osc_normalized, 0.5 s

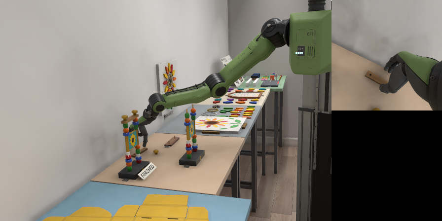R 557 -573 48, 2 1 -100, 37 -93 0, 45, tips 15 17 124, 24 77 126, 7 77 125, -10 40 67. Base. Camera 1437 719 554, -62 -76 -22, -76 64 -6

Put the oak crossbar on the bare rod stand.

[-0.008, 0.001, -0.100, -0.007, 0.013, 0.061, 0.29, 0.000, 0.034, 0.000, 0.000, -0.031, 0.000, 0.000, -0.036, -0.001, 0.000, 0.000, 0.000, 0.000, 0.000, 0.000]
